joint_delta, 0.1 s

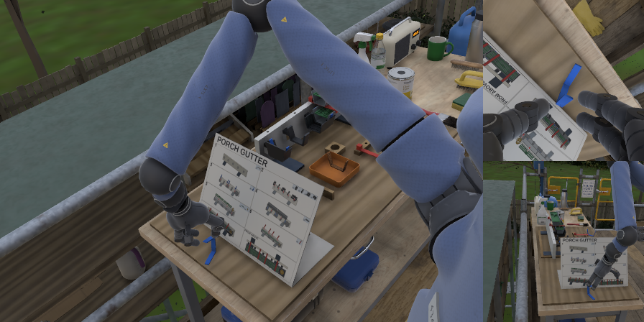R joints -47 144 25 115 -66 13 143, 656 -463 124, -10 -33 -94, 98 10 -14, 35, tips 0 -29 176, 15 27 178, -15 28 178. Torso joints 691. Base. Camera 348 389 1050, 15 -78 -61, -99 -9 -13

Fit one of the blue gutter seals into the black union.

R473481526499481474488493t500503500i500498500m500496500 T501 B500500500
